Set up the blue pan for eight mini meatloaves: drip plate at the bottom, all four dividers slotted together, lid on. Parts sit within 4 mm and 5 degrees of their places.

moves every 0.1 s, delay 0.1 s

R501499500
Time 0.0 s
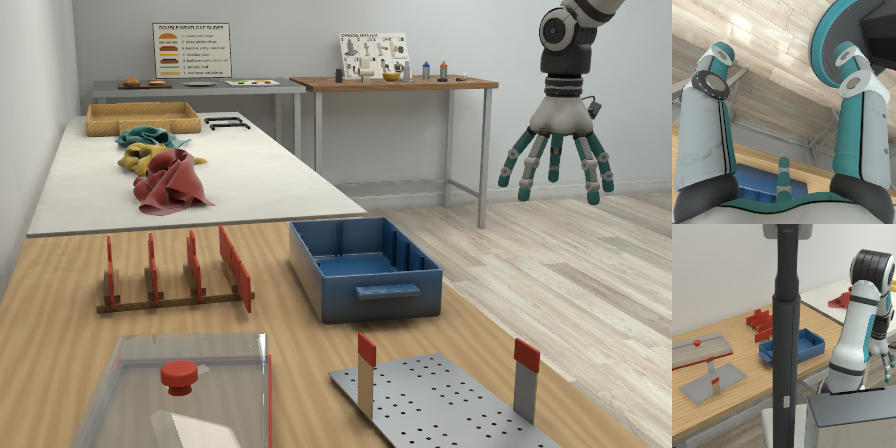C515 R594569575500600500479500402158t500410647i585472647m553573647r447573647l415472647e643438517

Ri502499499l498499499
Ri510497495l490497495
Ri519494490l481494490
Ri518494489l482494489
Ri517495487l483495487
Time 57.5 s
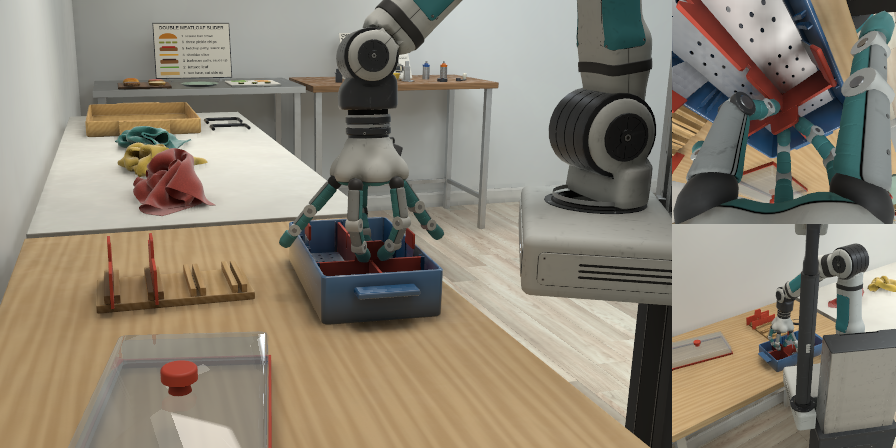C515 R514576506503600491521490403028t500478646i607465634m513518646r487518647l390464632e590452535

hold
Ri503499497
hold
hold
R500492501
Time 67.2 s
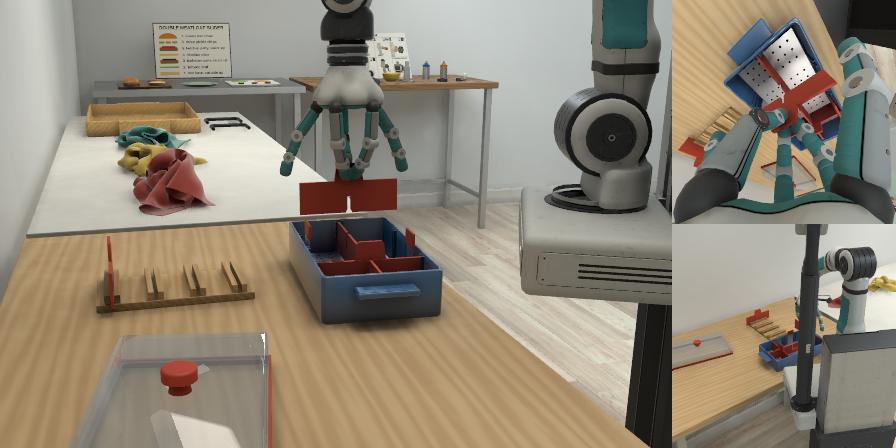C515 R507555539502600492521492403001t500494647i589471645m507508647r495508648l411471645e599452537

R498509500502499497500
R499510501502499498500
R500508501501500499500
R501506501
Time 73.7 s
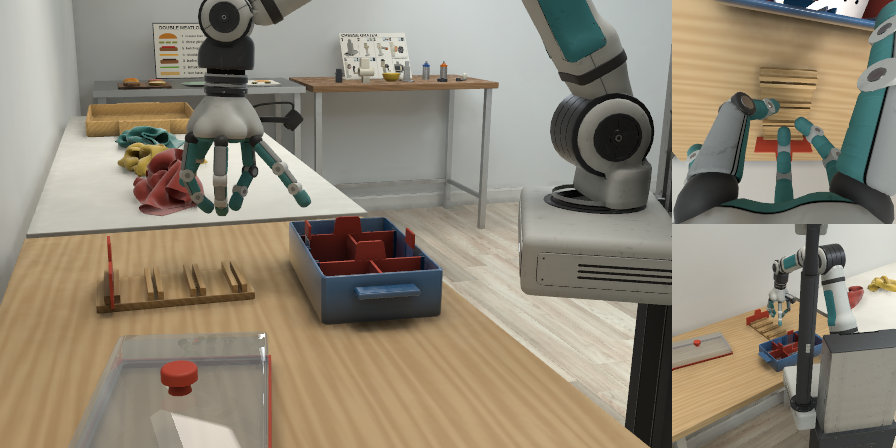C515 R461564522496600494441493420028t500478647i612464629m513518647r487518647l387463629e557462533

R467499488499518501500
R467499488499518501500
R467499487500519501500
R467500487500519501500
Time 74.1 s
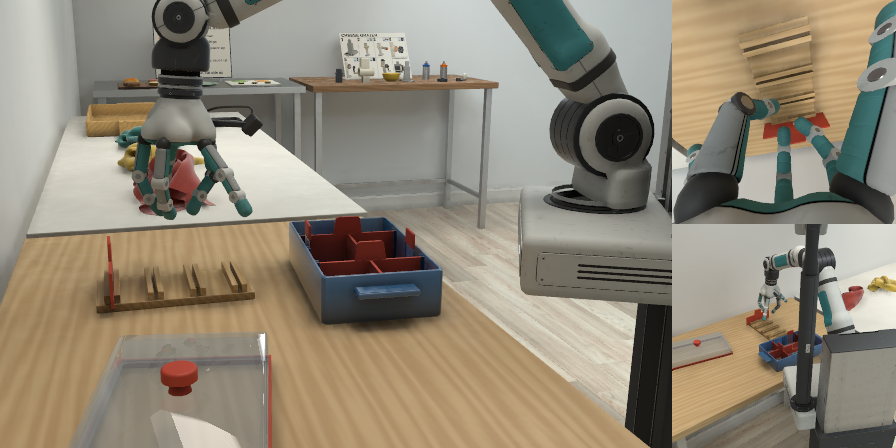C515 R446564516494600495420492440028t500478647i612464629m513518647r487518647l387463629e546469531

R467501488499518501500
R470501489499516501500
R475502491500514501500
R484505494500510501500
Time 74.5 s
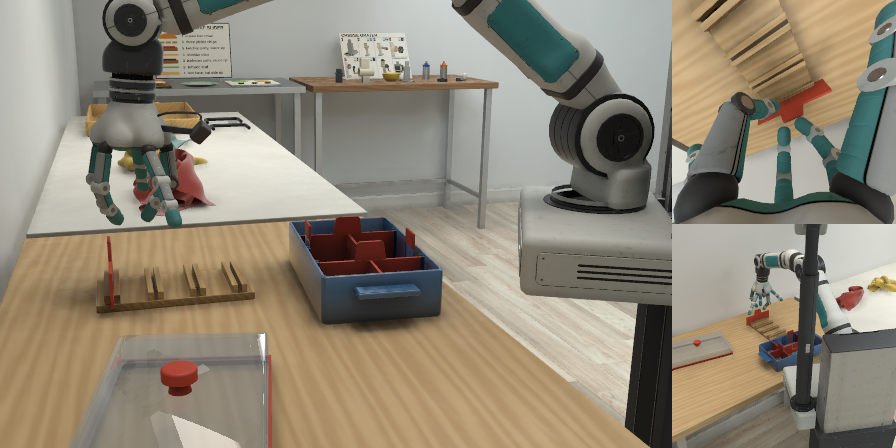C515 R430565510492600497406492466028t500478647i612464629m513518647r487518647l387463629e532482527

R492508497
R498507500500501501500
R501504501
hold
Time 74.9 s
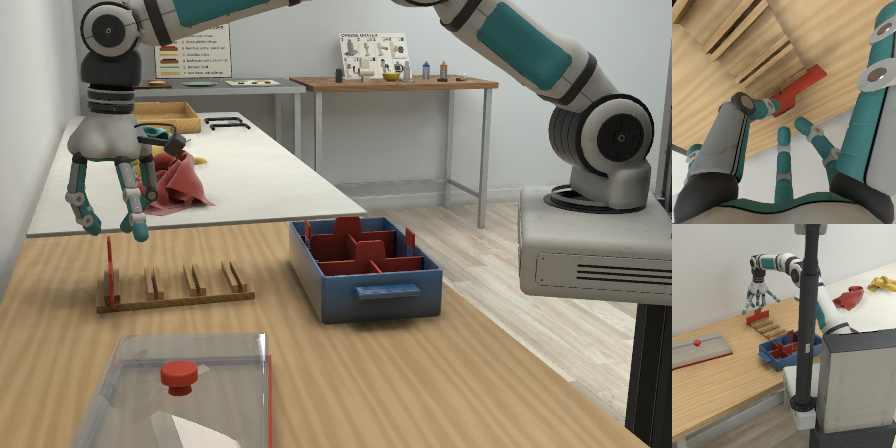C515 R426568509492600498404492473028t500478647i612464629m513518647r487518647l387463629e530485526

R501499500499500500500
hold
R501499501500500500500
R501500501t500502500m499498500r501498500
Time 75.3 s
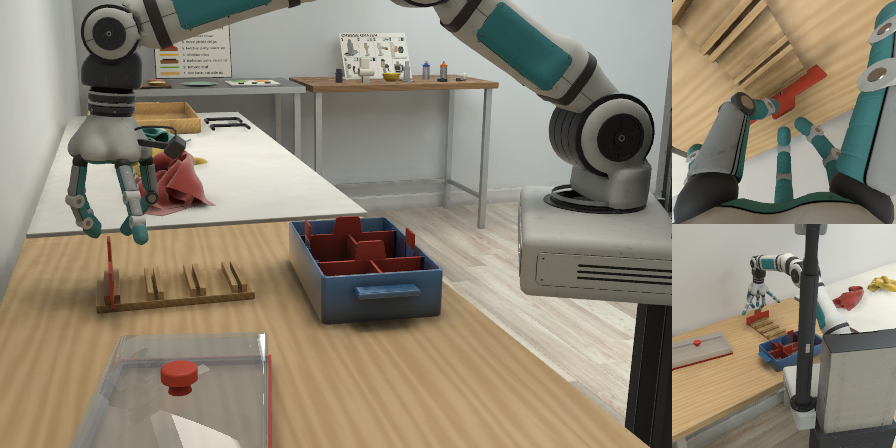C515 R426569508492600497404491473028t500478647i612464629m513518647r487518647l387463629e530485526

R501505501t500505500m497496500r503496500
R501510501t500505500m497496500r503496500
R500512500t500505500m497495500r503495500
R500511500t500505500m497495500r503495500
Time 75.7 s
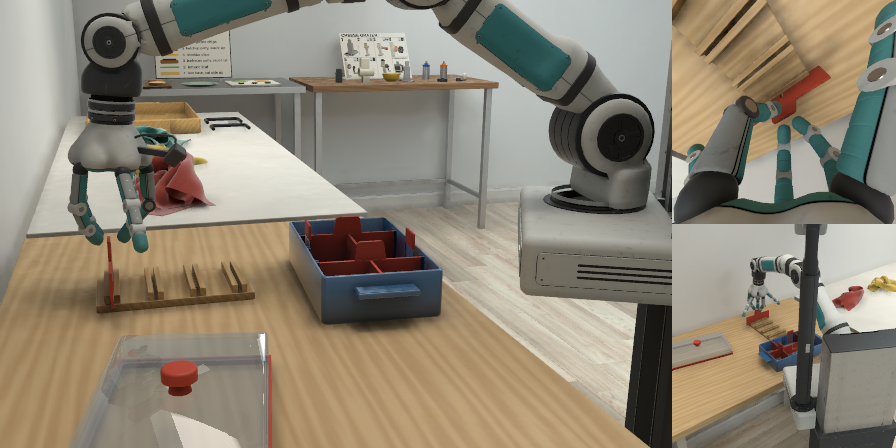C515 R426572508492600498404491473019t500483647i612464629m511515647r490514647l387463629e529485526

R501508500t500505500m496495500r504495500
R501504501t500506500m496495500r504495500
R501501501t500506499m496495499r504495499
Rt500506499m495494500r505494501
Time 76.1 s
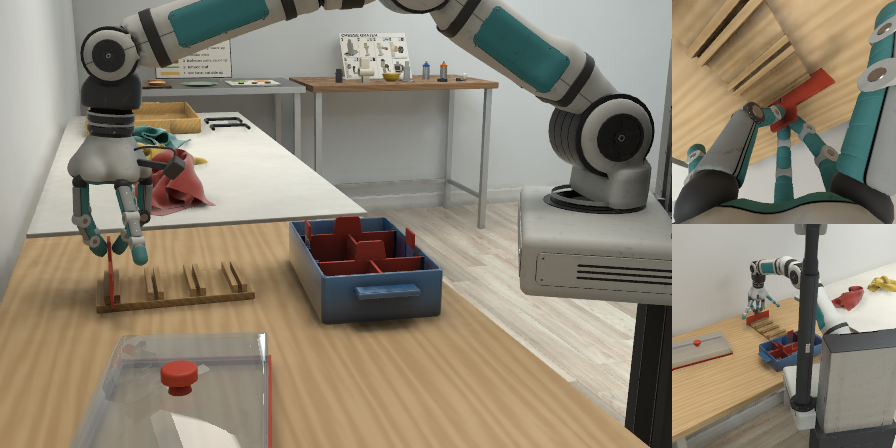C515 R425575508492600498404492473006t500489647i612464629m507509648r493509648l387463629e528487526

Rt500501499m495494501r505494501
Rt500506496i498500502m495494495r505494494l502501502
Rt500513491i495502504m491489489r509489488l506502505
Rt500518488i494502505m489487486r511487485
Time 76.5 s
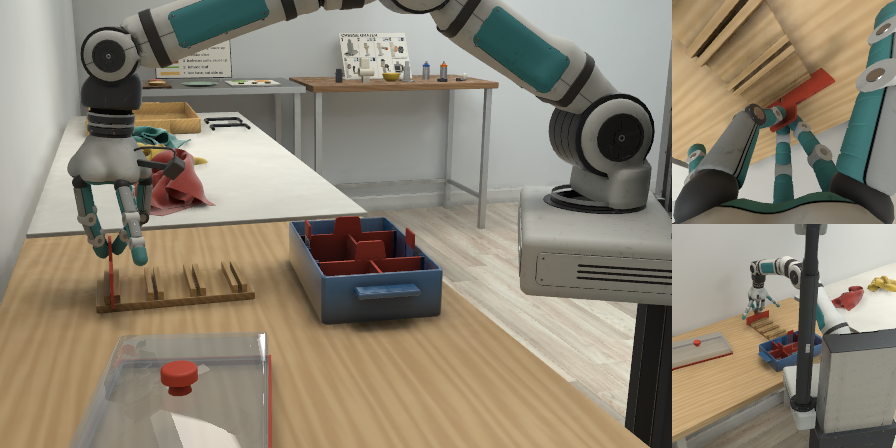C515 R425575508492600498404491473002t500491647i612464630m506506649r494506649l388464630e528487526

Rt500516490i494502505r511487488l506502505
Rt500514491i494502505m490487489l506502505
R502498501i494502505r510486489l506502505
R502497501i494502504l506502504
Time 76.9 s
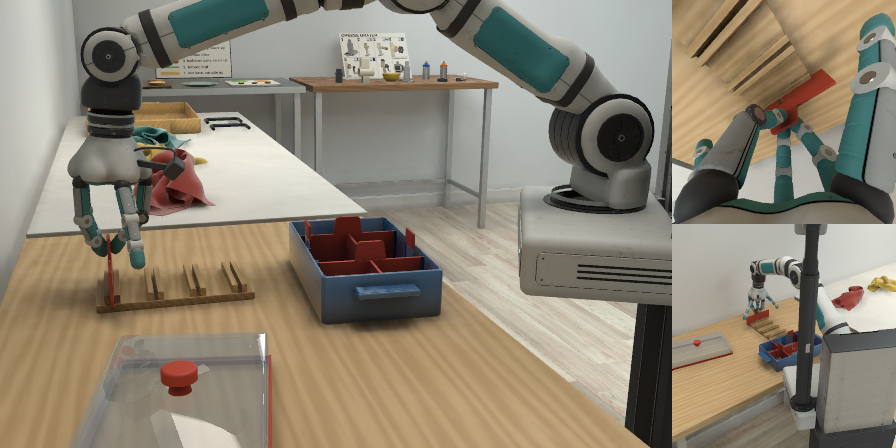C515 R425575508492600498404491473001t500493645i604466636m506507647r494507647l396466636e528487526

Ri494502504l506502504
Ri493502504l507502504
Ri493502504l507502504
Ri494502504l506502503
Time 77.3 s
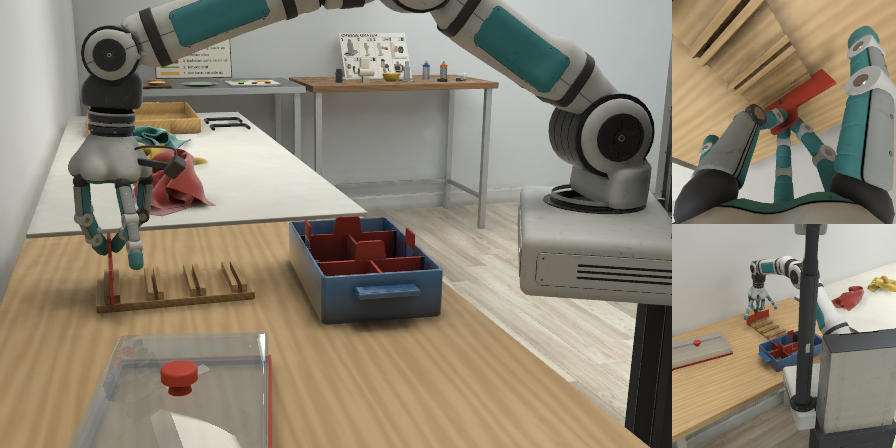C515 R426575508492600498404491473001t500493645i595469642m506507647r494507647l405469642e528487526

R501495500i495502503r510487489l505501503
R502488500l504501502
R507481502500497500500i499500500
R517477504500492500500
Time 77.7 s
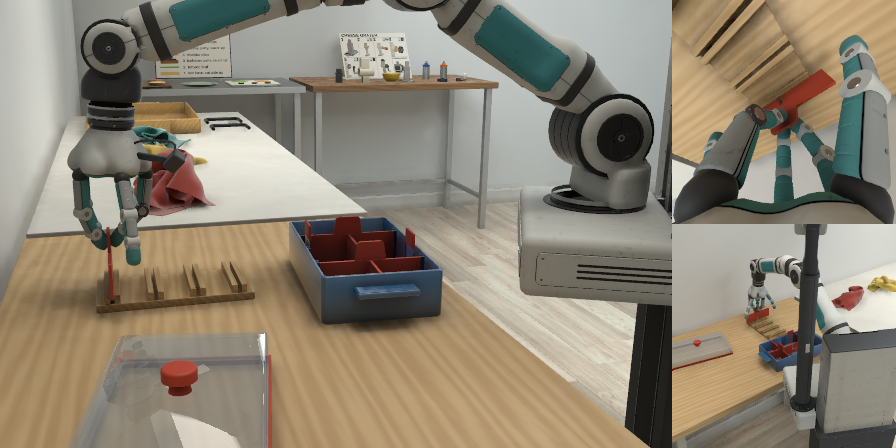C515 R426572508492600498404491472001t500493645i591471645m506507647r494507647l409470645e529486526

R526477505500488500500i499500500
R533481506500484500500
R537487507500482500500
R538490507500481500500
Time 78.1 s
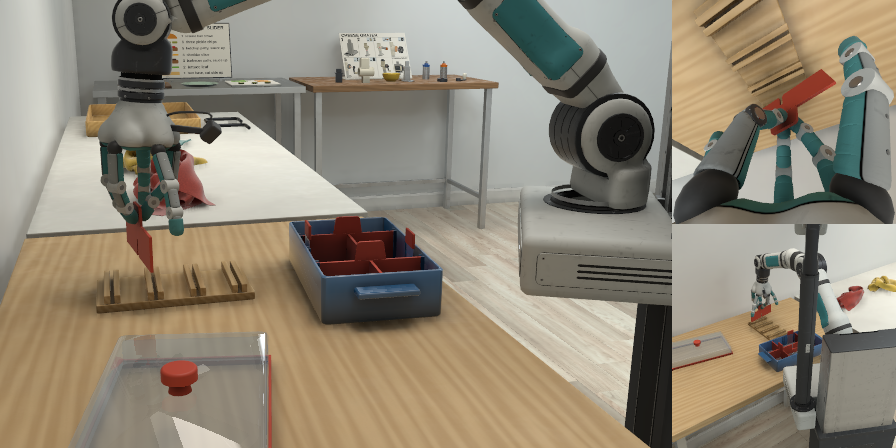C515 R440563511492600496414491450001t500493645i590471645m506507647r494507647l410471645e542473528

R537491507500481499500
R537492508500482499500
R537493508500482500500
R538492507500482500500
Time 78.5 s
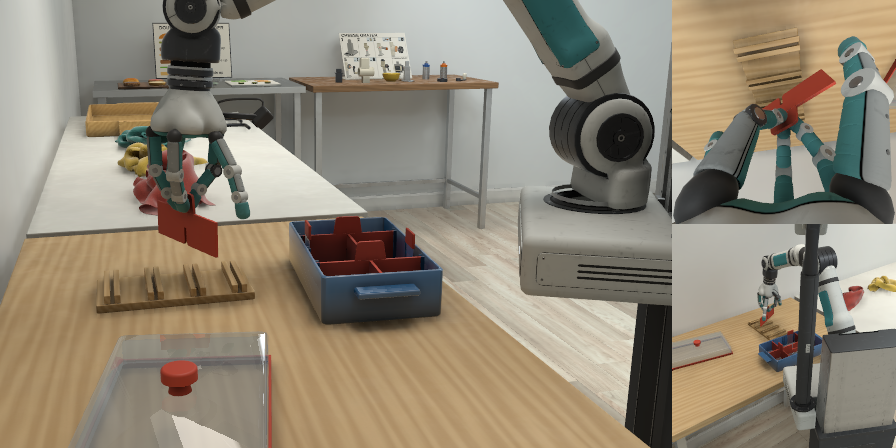C515 R453561513493600494429491431001t500493645i590471645m506507647r494507647l410471645e551465530

R538492506500481499500
R537493506500481499500
R537493507500482499500
R537492507500482499500
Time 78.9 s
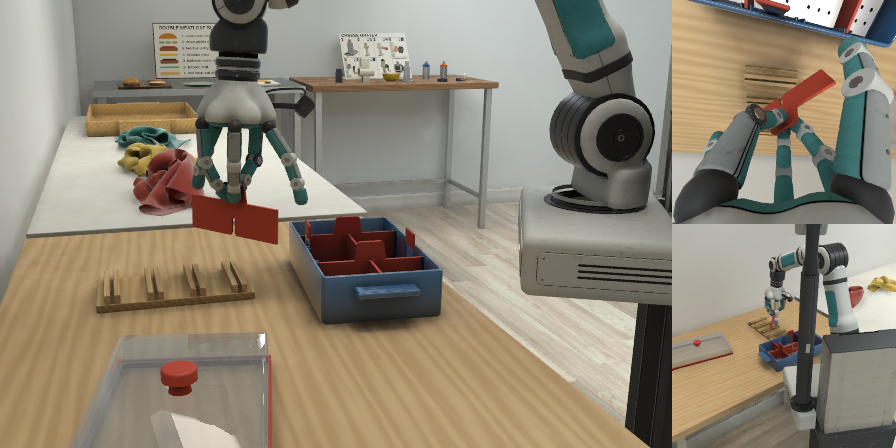C515 R471558516496600492454491412001t500493645i590471645m506507647r494507647l410471645e568457533

R537492507500481500500
R537493507500481500500
R537493507500482499500t500514491m489487489r510488490
R537493507500482499500
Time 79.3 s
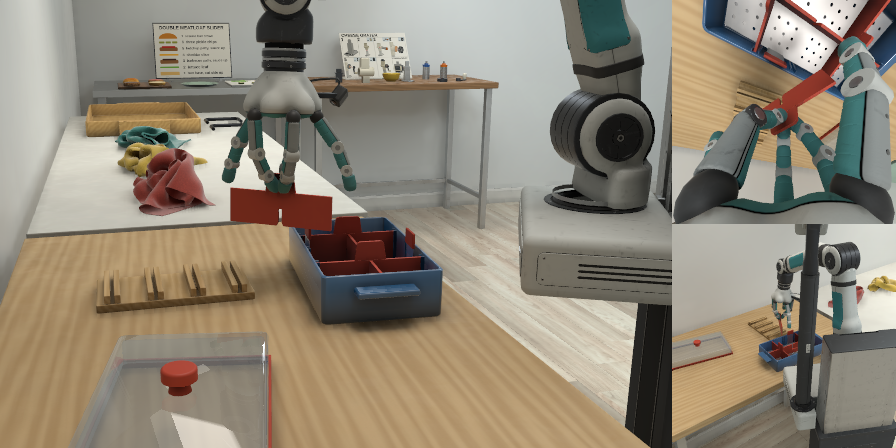C515 R485555518497600491477491403001t500493645i590471645m506507647r494507647l410471645e579454535

R537493507500482499500
R538494507500481499500
R535495507500482500500
R531496506500484500500
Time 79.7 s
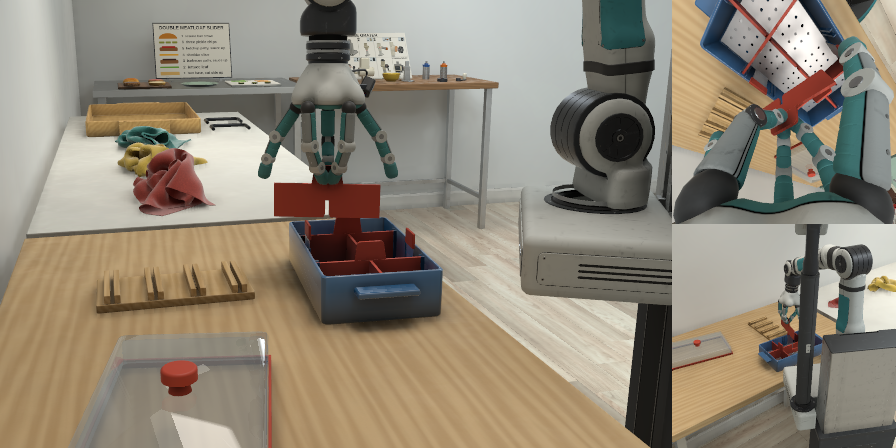C515 R501553521500600491505491401001t500493645i590471645m506508647r494508647l410471645e593452536

R525499505500488499500
R516504504500493499500
R507506502500497500500
R502505501500499500500
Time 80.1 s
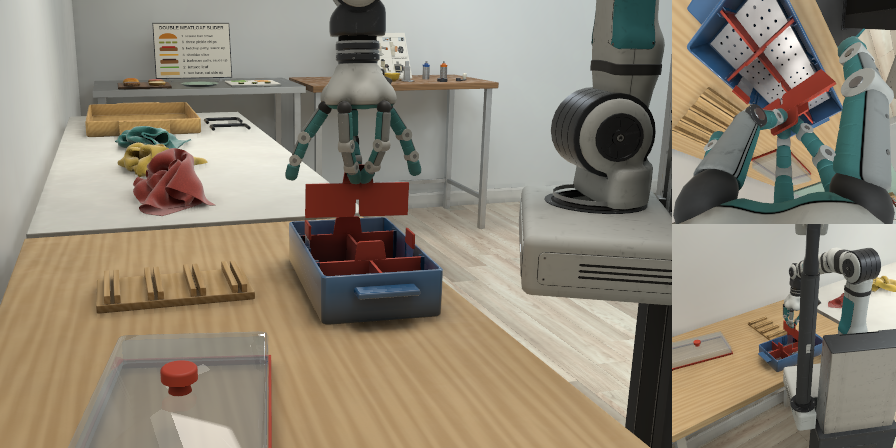C515 R510554523502600491520491403001t500493645i590471645m506508647r494508647l410471645e602452537

R501503501
hold
hold
R500499501
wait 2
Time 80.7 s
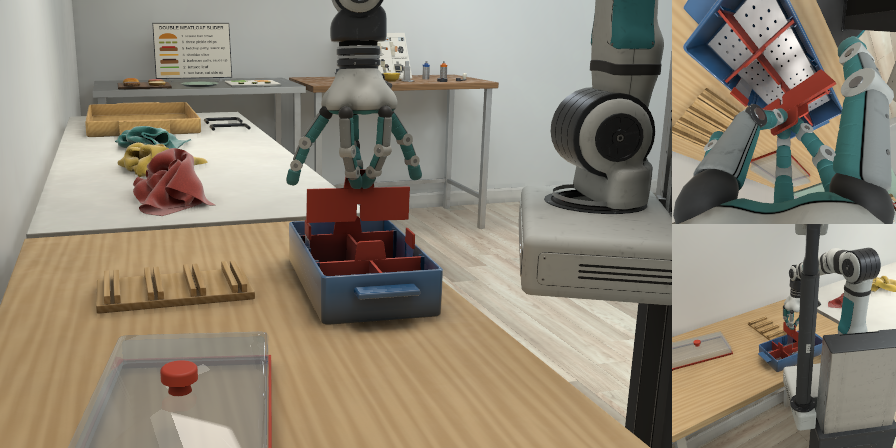C515 R510555523502600491521491403001t500493645i590471645m506508647r494508647l410471645e602452537

hold
R500500501
hold
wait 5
R502505502500499501500
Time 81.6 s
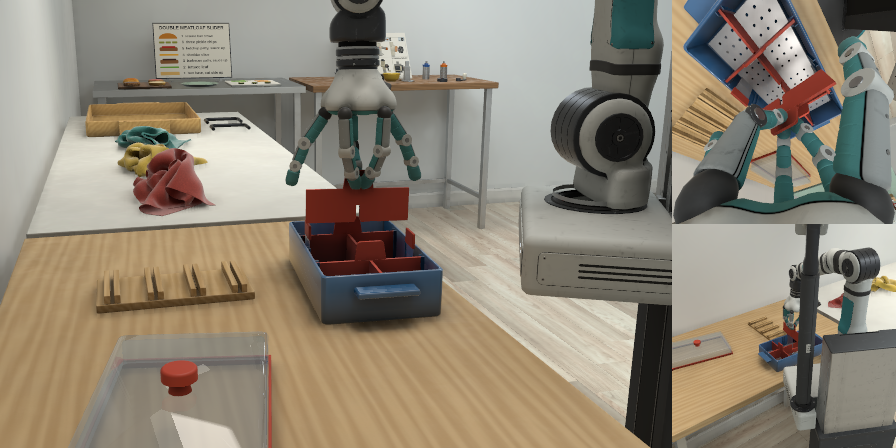C515 R510555523502600491521491403001t500493645i590471645m506508647r494508647l410471645e602452537

R503511502500499502500
R503511502499500502500
R501508501
R501507501t499515491r510488491
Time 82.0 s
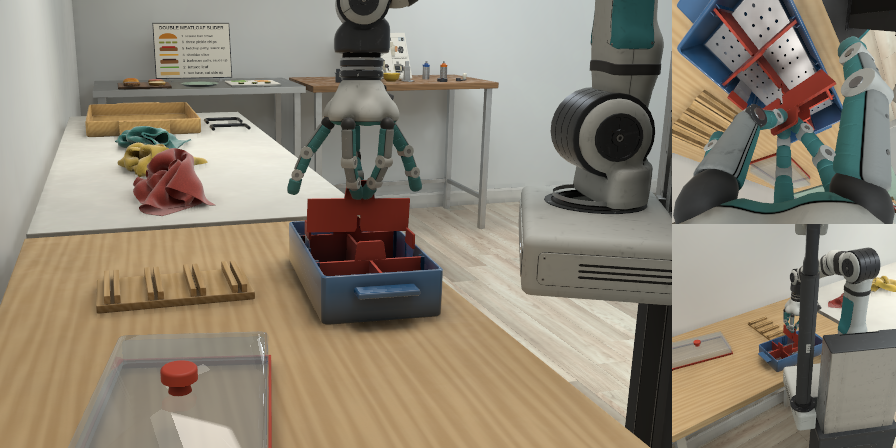C515 R511559523500600491521491403001t500493645i590471645m506508647r494508647l410471645e602452537

R501506501
R501505501
R501505501
R502504501
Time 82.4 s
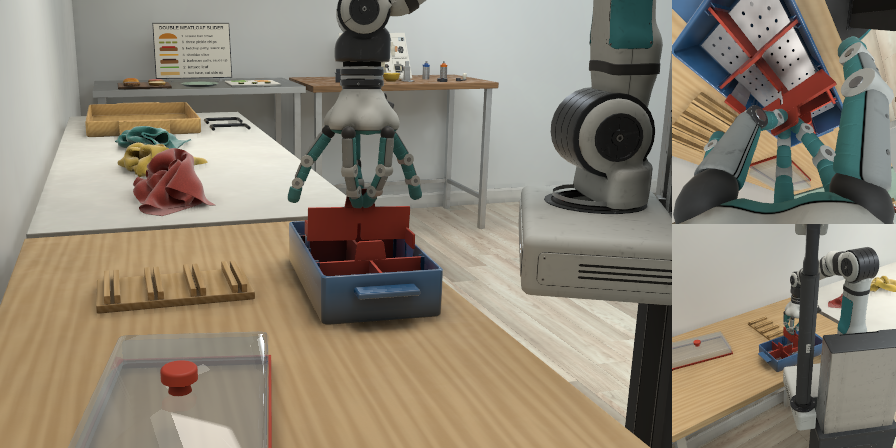C515 R511562523500600491522491403001t500494645i590471645m506508647r494508648l410471645e601452537

R503503501
R502503501
R501504501
R500505501
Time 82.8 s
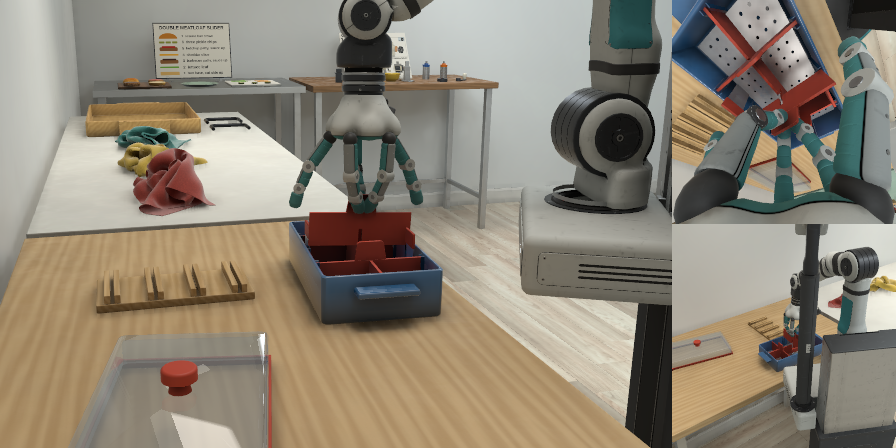C515 R511564523500600491522491403001t500494645i590471645m506508647r494508648l410471645e600452537

R500505501
R500503501
hold
hold
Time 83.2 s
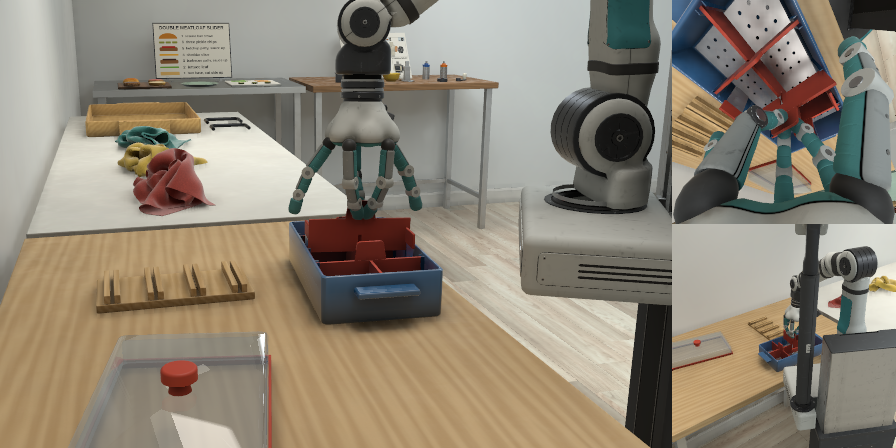C515 R511566523500600491522491403001t500494645i590471645m506508647r494508648l410471645e599452537

R500504501501500498500
R499510501501500497500
R498515501500500497500
R499516501500500498500
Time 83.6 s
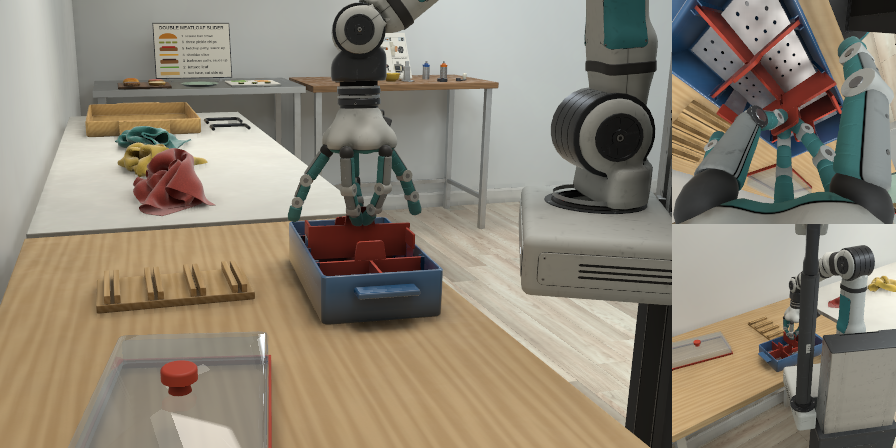C515 R511569523503600491521491403001t500494645i590471645m506508647r494508648l410471645e595452537

R500515500
R501512500
R501507501
R501504501t499514490m489485488r511488490
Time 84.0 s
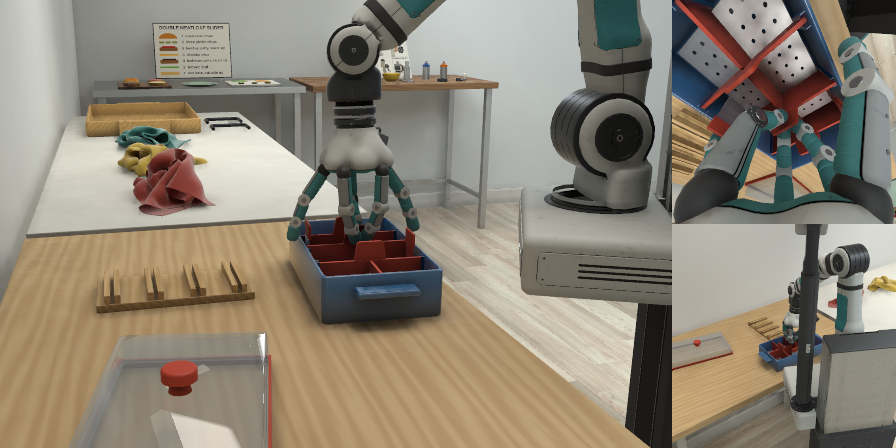C515 R510575523504600492521491403001t500494645i590471645m506508647r494508648l410471645e590452536

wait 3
Rt500507496m494492495r506494496
Rt500501500m499500500r500500501
Rt500499500m500501500r500501500
Rm500500499r500500499
Rt500499499m500500499r500500499
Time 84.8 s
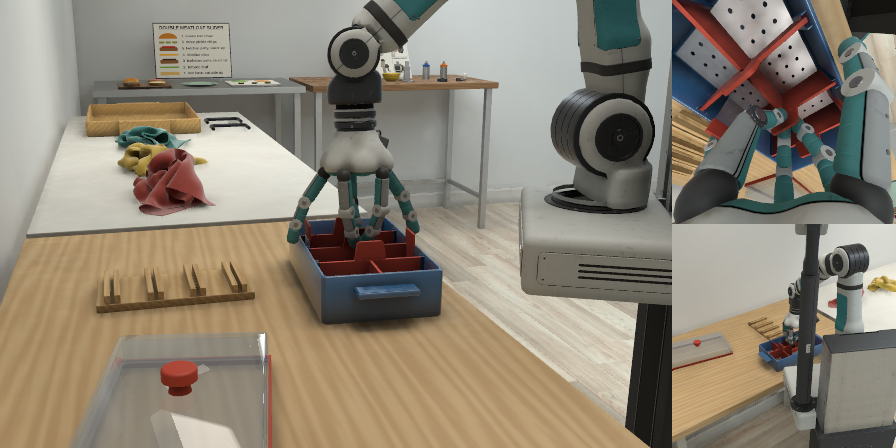C515 R510576523504600492521491403005t500492646i590471645m507510648r493510649l410471645e589452536

Rm500500499r500501499
Rt500495499i502500499m503503499r498504499l498500499
Rt500489501i512496493m504506499r496506499l488496493
Rt500487501i516495491m505508499r494507499l487496492
Rt500492502i515495490m504506500r496505500l487496492
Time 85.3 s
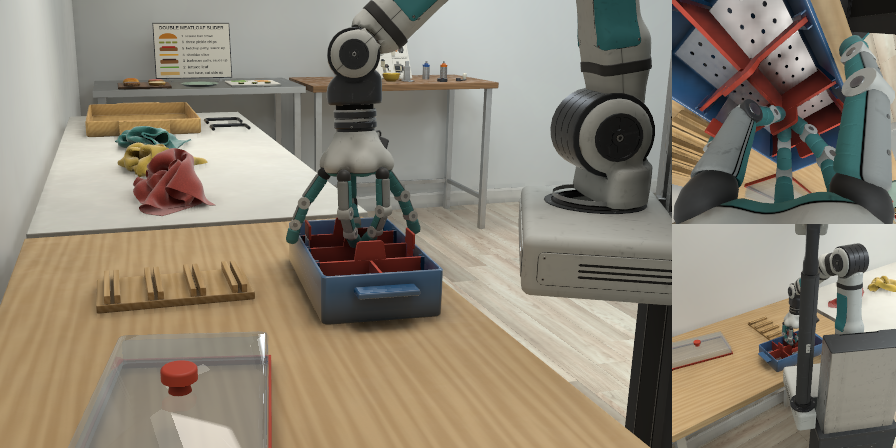C515 R510576523504600492521491403013t500487645i593470643m509512647r491513647l407470643e589452536

Ri511496491l488496491
Rt500498501i504499496l490497492
Rl493498494
Rt500497501
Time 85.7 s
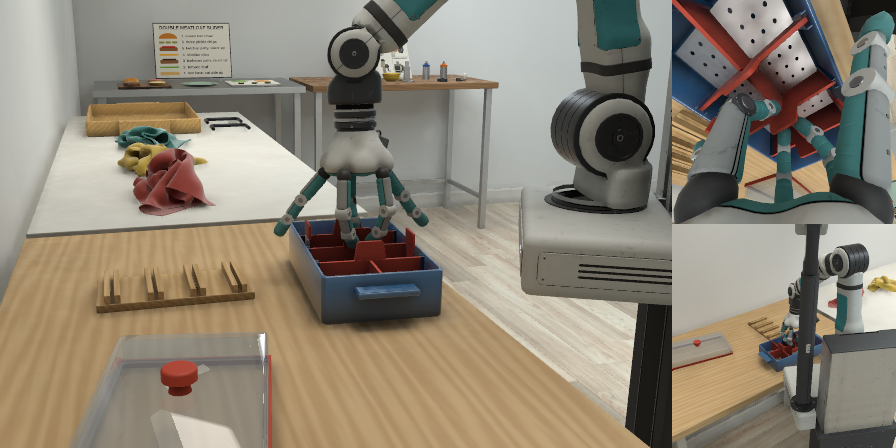C515 R510576523504600492521491403026t500479646i606466635m513518647r487517647l390464632e589452536

hold
hold
hold
hold
hold
Rt500497501
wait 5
R501492501t500495501m502502500r498503500
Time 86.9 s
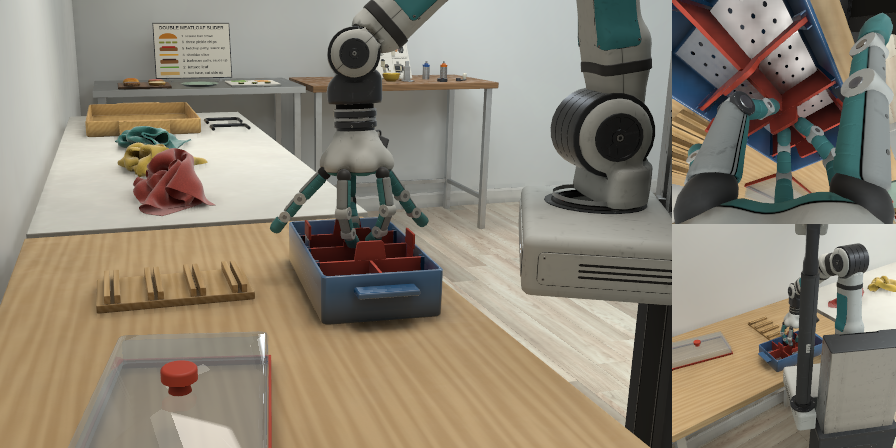C515 R510576523504600492521491403028t500478646i605466636m513518647r487517647l388464630e589452536

R500483499t500491501m504505500r496506500
R495475489t500491500m506507500r494508500
R491471477501501500500t500493499m506508500r494508500
R485476465m504505500
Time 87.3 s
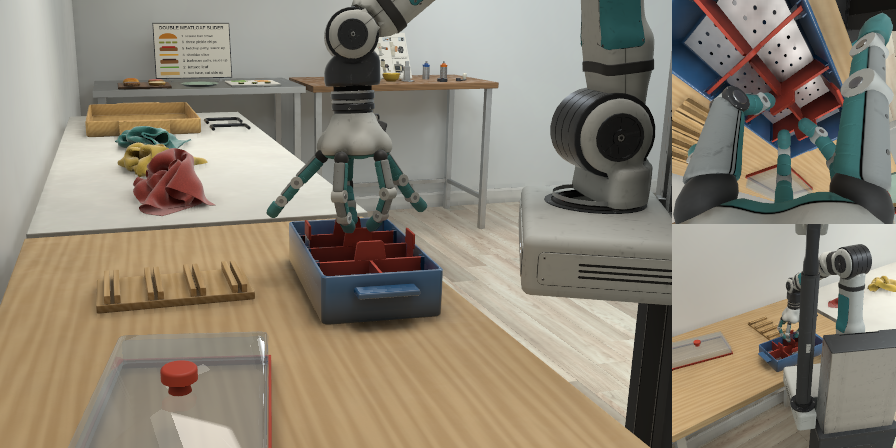C515 R508566517504600492520492402046t500467647i605466636m518525647r482525647l388464630e592452536

R481484456501501500500t500499500
R479491451501502500500
R480496450500502501500
R480499450500502501500
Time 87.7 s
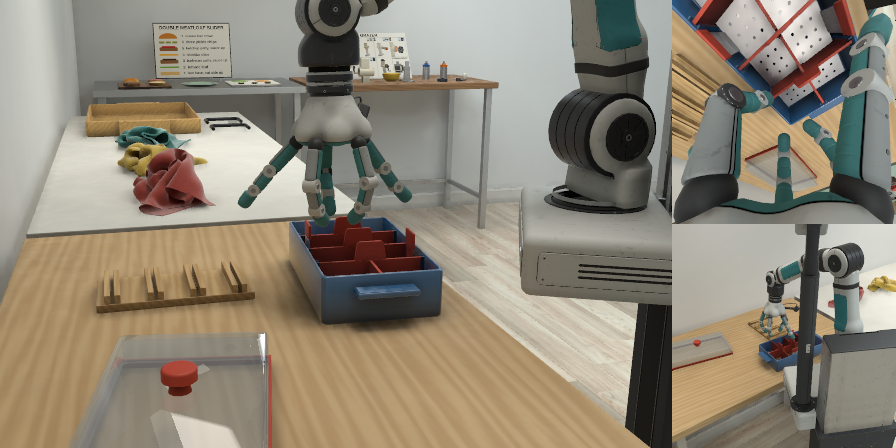C515 R500562499504600495518494402051t500466647i605466636m520527647r480528647l388464630e586453533

R479500450500502501500
R479501450500502501500
R480501451500502501500
R480501451500502501500
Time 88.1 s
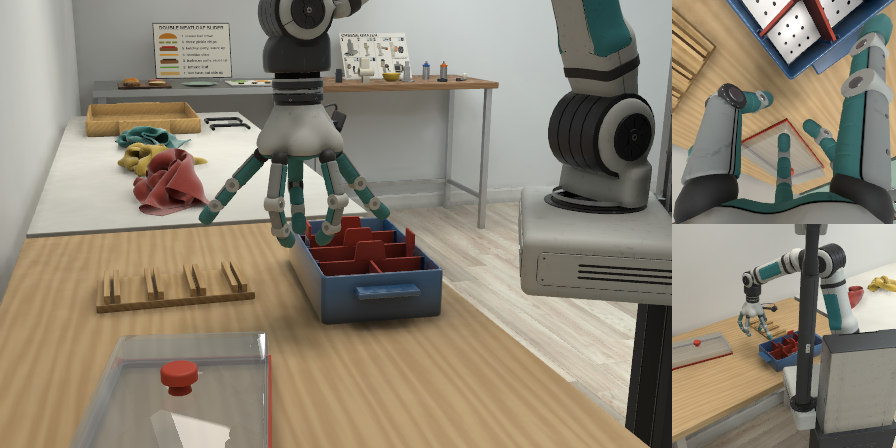C515 R491562477503600496515496401052t500466647i605466636m520527647r480528647l388464630e573456524

R479501450500501501500
R479501450500501501500
R480501450500502501500
R480501451501502501500
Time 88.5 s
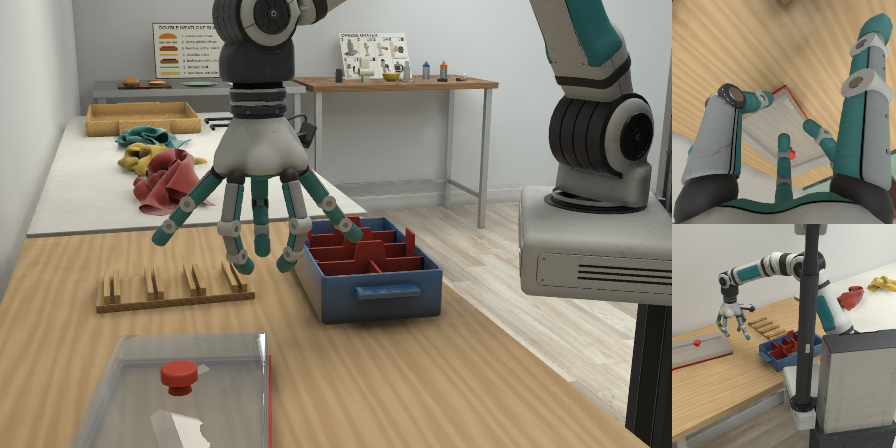C515 R482563455502600497513497401052t500466647i605466636m520527647r480528647l388464630e561464512

R480501451501502501500
R480503450500502501500
R480505451500502501500
R482509456
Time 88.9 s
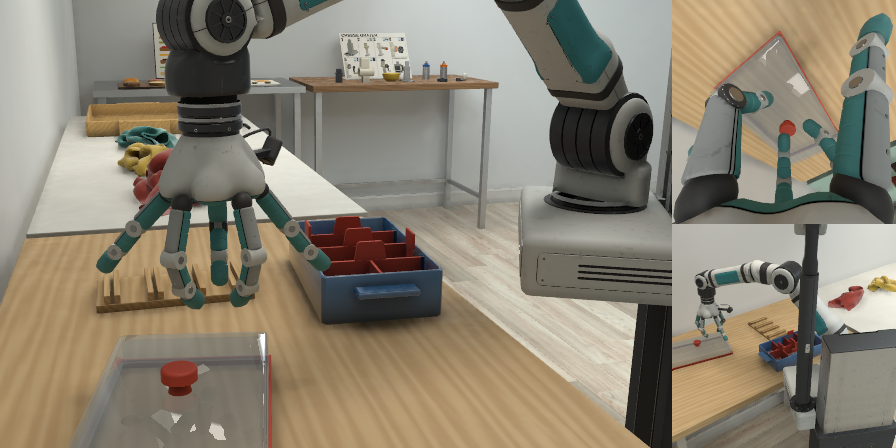C515 R472564433501600499510499401052t500466647i605466636m520527647r480528647l388464630e550476498

R485513463500501501500
R492514478500501501500
R497514491
R500509498
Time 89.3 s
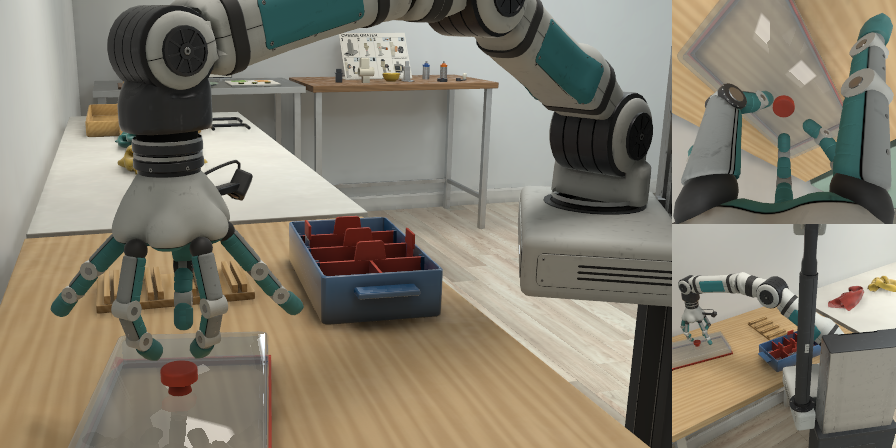C515 R467570419501600501509501400052t500466647i605466636m520527647r480528647l388464630e542493487

R501505500
R502501501
hold
hold
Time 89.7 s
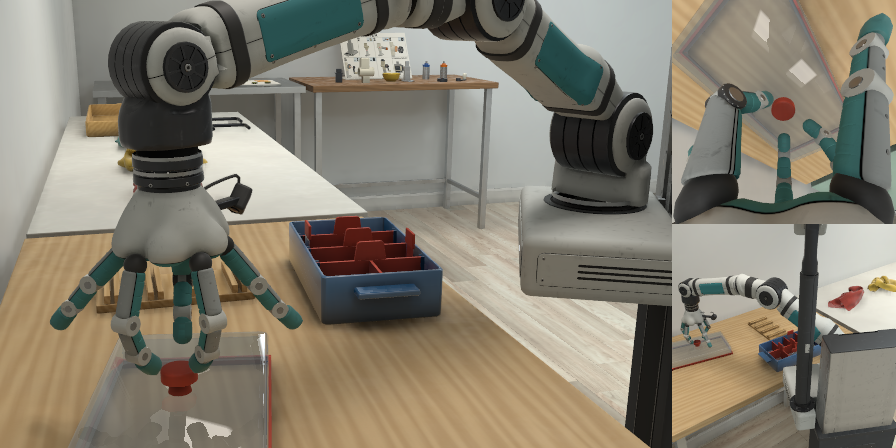C515 R466573419500600500509500400052t500466647i605466636m520527647r480528647l388464630e542494486

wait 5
R502498501
hold
hold
R501499501
R501502501t500504500i508497493m498497500r502497500
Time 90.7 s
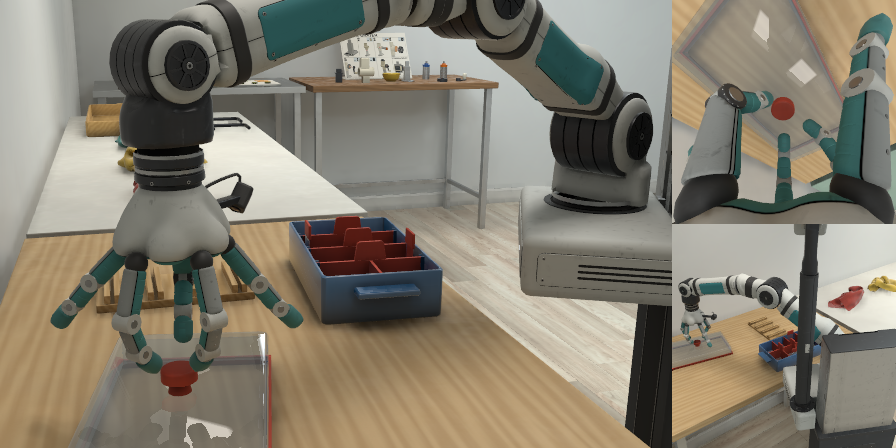C515 R467573419500600500509500400052t500466647i605466636m520527647r480528647l388464630e542494487

R501507501t500506500m497496500r503496500
R501511501t500506500m497496500r503496500
R501511501t500506500m497496500r503496500
R501509501t500506500m497496500r503496500
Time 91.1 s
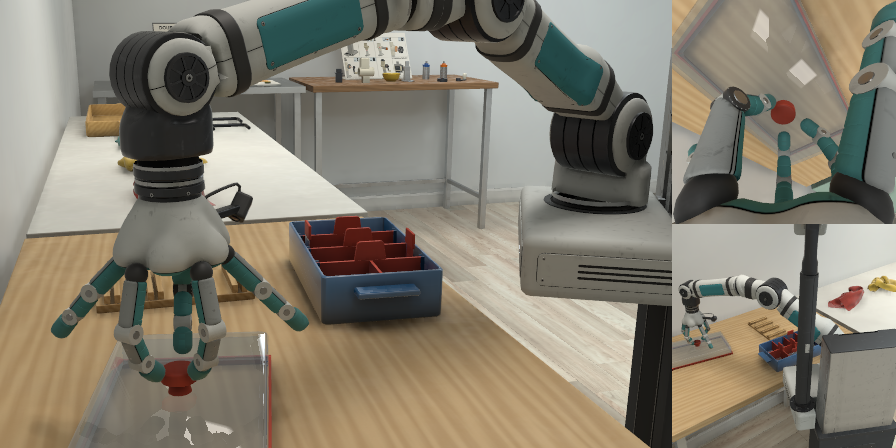C515 R467576419500600500509500400043t500472647i612464630m518524647r482524647l388464630e541495486

R501506501t500506500m497496500r503496500
Rt500506500m497496500r503495500
R502500501t500500499m497496500r503495500
Rt500499499m497496500r503495500
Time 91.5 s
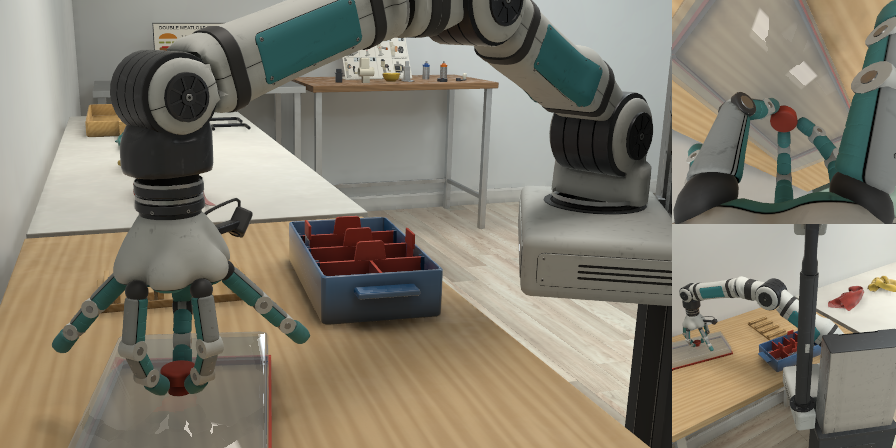C515 R466579419500600500509500400031t500478647i613463629m514520647r486520647l388464630e541495486

Rt500506497i499500500m498497498r503497498
Rt500513495i497501503m496494496r506494495l504501503
Rt500518492i494502505m493491494r508490493l506502505
Rt500517492i494502505m493490494r509489493l506502505
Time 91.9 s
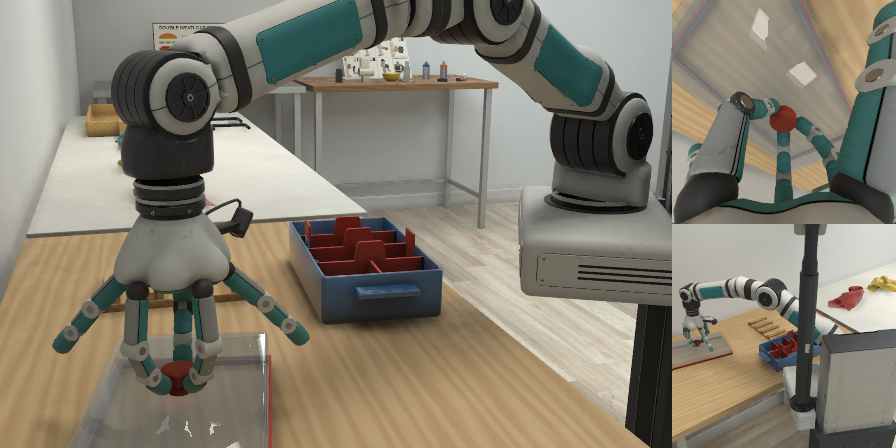C515 R466579419500600500509500400028t500479647i611464631m513518646r486519647l390465632e541495486

R501495500i494502505r508488493l506502505
R501490500i494502505l506502505
R503480504i494502505m493489493l506502504
R505469510i494502504l506502504
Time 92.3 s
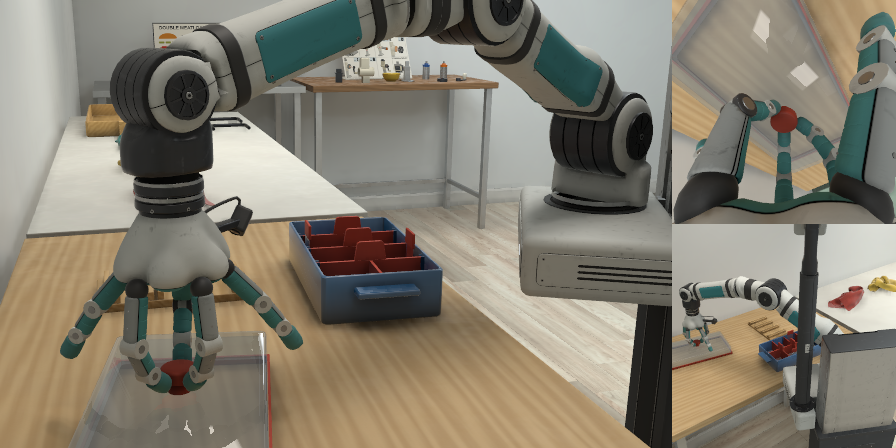C515 R466578419501600500509500400028t500480647i605466636m513518646r487519647l396467637e541495486

R509463519i495502504l507502504
R514465531500499500500i496501502l507502504
R518471540500498500500i497501502l507502504
R519478545500498500500i500500499l506502503
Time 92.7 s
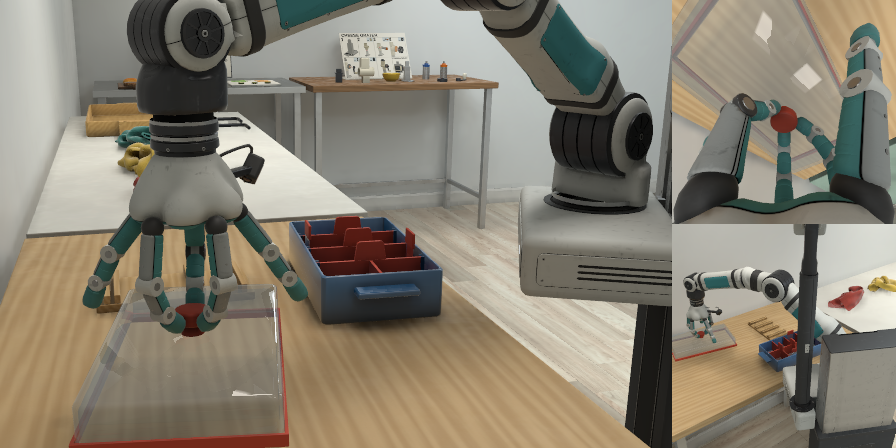C515 R470565427500600500509500400028t500480647i599468640m513518646r486519647l404469642e546483493

R521483547
R521487549501498500500
R521489549
R521490549500499500500
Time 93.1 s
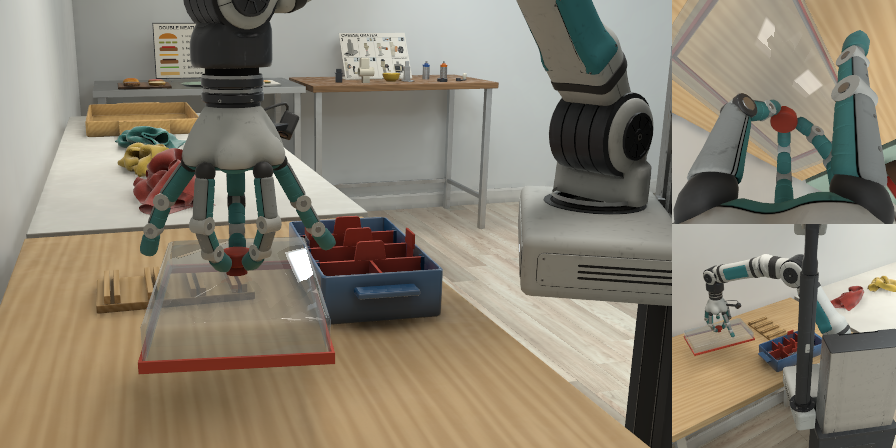C515 R479557450500600500513500401028t500480647i594469643m513518646r487519647l410471644e560465510

R522490549500498499500
R522491549
R522491549501498500500
R521491549
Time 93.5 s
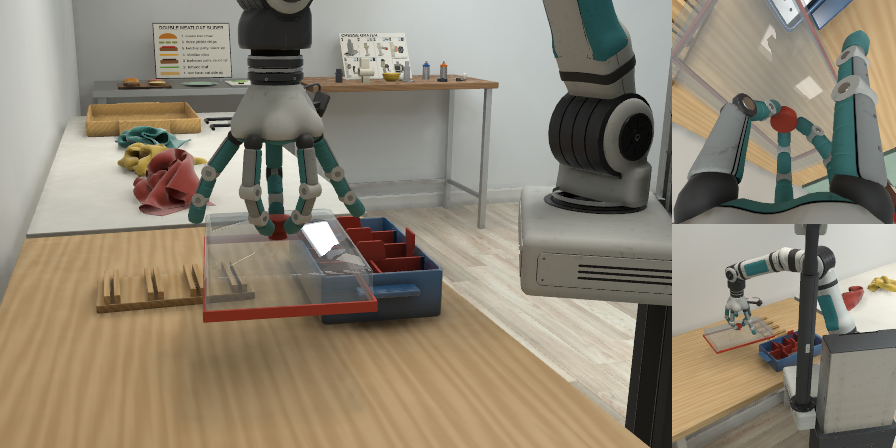C515 R487555468500600499515499401028t500480647i594469643m513518646r487519647l410471645e569458519

R521491549501498500500
R521491548t500515492m492490494r508487492l501500501
R522491548500499499500
R522491549500498499500
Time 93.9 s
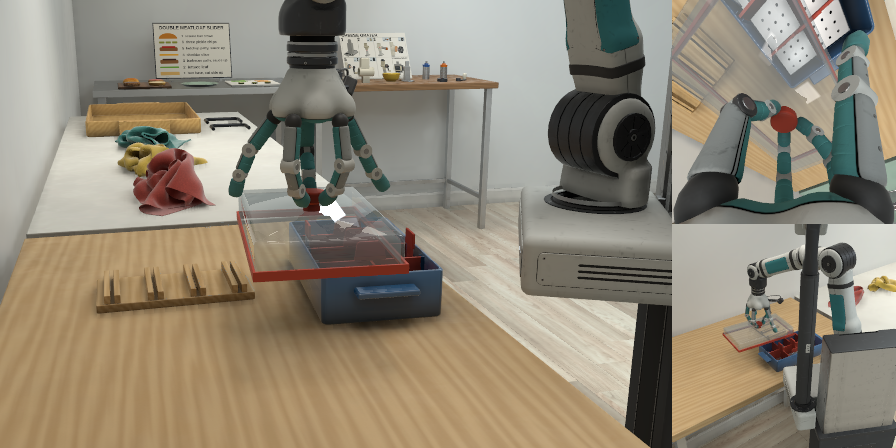C515 R497551492500600500517500402027t500480647i594469643m513518646r487519647l410471645e587453532

R521493549501498500500
R521495549501498500500
R519499545
R517503539501499500500
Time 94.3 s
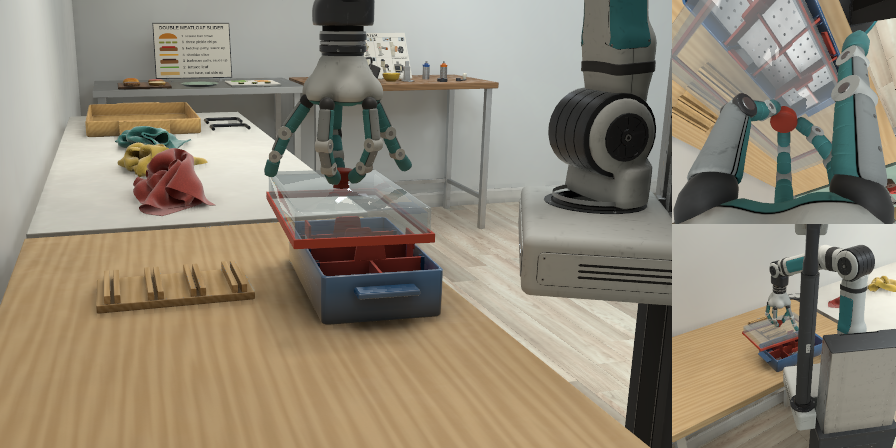C515 R506549513500600499520499402027t500479647i594469643m513518646r486519647l411471645e600452537

R512507528501499500500
R506510515
R502509506
R500506502
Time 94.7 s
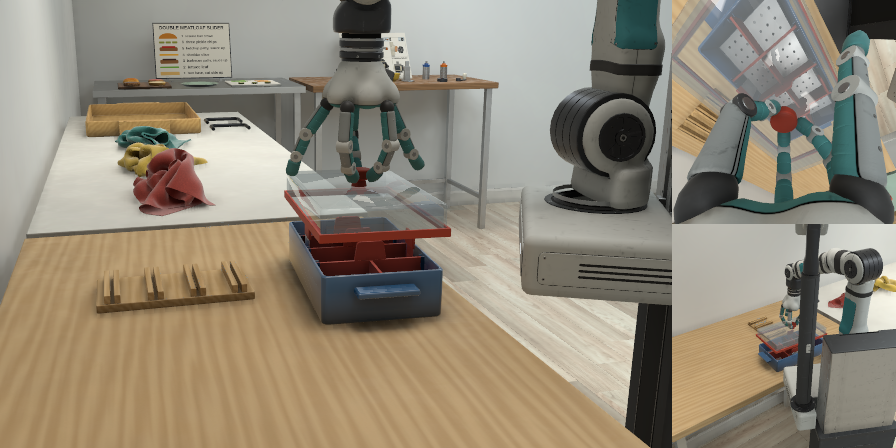C515 R510553522500600499521500402027t500479647i594469643m513518646r486519647l411471645e604452538

R500503501
hold
hold
hold
